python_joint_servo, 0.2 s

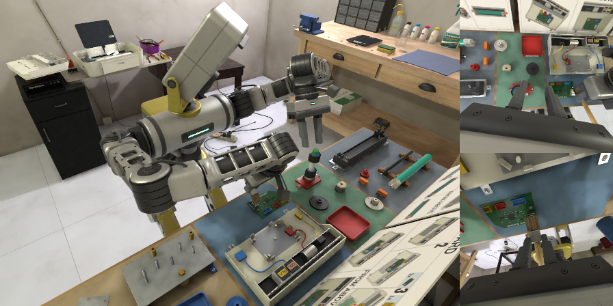R joints 107 8 -91 85 -50 97 81, 329 37 926, -41 1 -91, -2 -100 0, 21. L joints 123 62 -79 123 -76 96 50, 377 211 1038, 45 -12 -88, -26 -97 0, 36. Torso joints 256. Base. Camera 741 -373 1503, -61 49 -62, 61 79 1
right.servo_j([1.865, 0.131, -1.583, 1.482, -0.866, 1.699, 1.416])
right.gripper.move(0.021)
left.servo_j([2.147, 1.083, -1.381, 2.143, -1.318, 1.672, 0.865])
left.gripper.move(0.036)
torso.move(0.256)
base.move(0.000, 0.000, 0.000)

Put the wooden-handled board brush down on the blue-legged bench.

right.servo_j([1.867, 0.166, -1.569, 1.543, -0.909, 1.689, 1.342])
right.gripper.move(0.000)
